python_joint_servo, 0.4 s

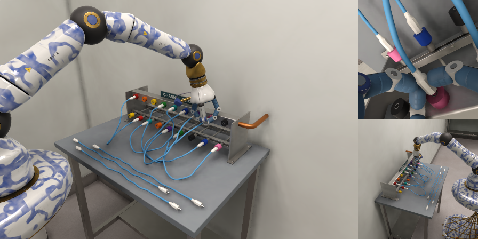R joints 2 52 -27 67 14 52 -48, 660 -215 131, 15 -21 -96, 91 41 5, 7, tips 0 -9 133, 19 8 132, -4 1 134. Torso joints 551. Base. Camera -45 -648 511, 71 57 -41, 63 -78 0
arm.servo_j([0.033, 0.902, -0.463, 1.174, 0.250, 0.915, -0.840])
arm.gripper.move(0.007)
arm.move_thumb(0.000, -0.009, 0.133)
arm.move_index(0.019, 0.008, 0.132)
arm.move_middle(-0.004, 0.001, 0.134)
torso.move(0.551)
base.move(0.000, 0.000, 0.000)

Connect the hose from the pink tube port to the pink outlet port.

arm.servo_j([0.063, 0.796, -0.387, 1.378, 0.272, 0.658, -1.014])
arm.gripper.move(0.000)
arm.move_thumb(0.000, -0.004, 0.129)
arm.move_index(0.011, 0.006, 0.128)
arm.move_middle(0.005, -0.003, 0.127)
